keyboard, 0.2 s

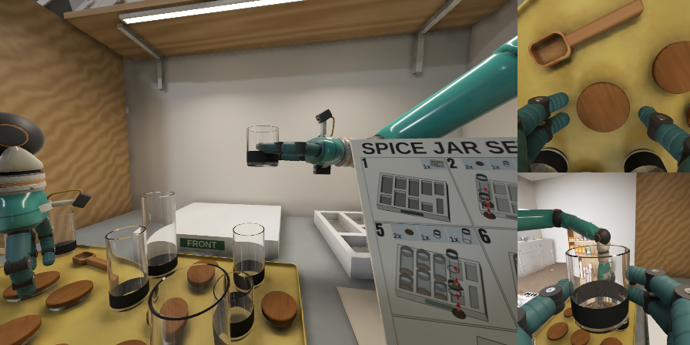R 14 -19 334, -99 -3 -14, -14 -1 99, 52, tips 0 -39 145, 12 30 146, -12 30 146. L -394 199 288, -1 100 6, 69 5 -72, 72, tips 0 45 146, 12 -44 147, -12 -44 147. Base. Camera 237, 0 8 100, 100 0 0

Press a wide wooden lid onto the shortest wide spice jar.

R> x15 L> a12 r39 s8 q8
